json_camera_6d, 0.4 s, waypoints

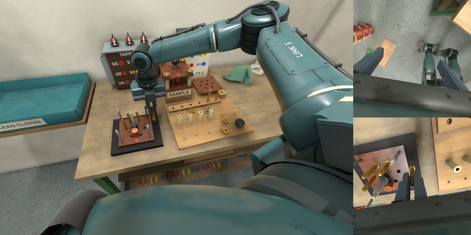R -96 -31 573, 0 68 74, 97 -19 17, 9. L -468 134 149, 0 67 74, 87 -37 34, 110. Base. Head -30 48. Camera 513, 0 -67 -74
{"right": {"position": [-0.096, -0.031, 0.573], "rotation": [-0.254, -0.712, 0.655, 0.967, -0.187, 0.171], "gripper": 0.009}, "left": {"position": [-0.468, 0.134, 0.149], "rotation": [-0.500, -0.641, 0.583, 0.866, -0.369, 0.337], "gripper": 0.110}, "base": [0.000, 0.000, 0.000], "head": [-0.522, 0.832]}

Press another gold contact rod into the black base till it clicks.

{"right": {"position": [-0.134, -0.011, 0.558], "rotation": [-0.230, -0.718, 0.657, 0.973, -0.167, 0.159], "gripper": 0.000}, "left": {"position": [-0.467, 0.134, 0.149], "rotation": [-0.500, -0.641, 0.583, 0.866, -0.370, 0.336], "gripper": 0.110}, "base": [0.000, 0.000, 0.000], "head": [-0.522, 0.832]}
